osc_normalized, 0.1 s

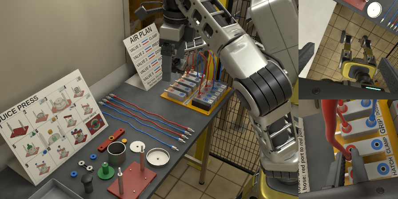R 509 -501 118, -14 -58 -80, -97 24 0, 12. L 361 181 564, 0 0 -100, 0 -100 0, 110. Base. Camera 183 828 952, 28 -75 -60, -93 -36 0

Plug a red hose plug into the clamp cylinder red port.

[-0.010, -0.038, -0.038, 0.000, 0.000, 0.000, 0.99, 0.000, 0.000, 0.000, 0.000, 0.000, 0.000, -1.00, 0.000, 0.000, 0.000]
